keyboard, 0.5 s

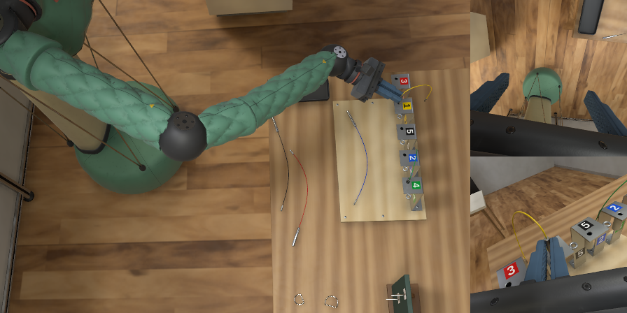R 288 1468 696, 85 36 -39, -42 0 -91, 7. L -139 1297 1002, 0 100 0, -12 0 -99, 110. Camera 1694, -10 93 34, 99 11 0

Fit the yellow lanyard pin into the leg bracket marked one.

R> f22 x7
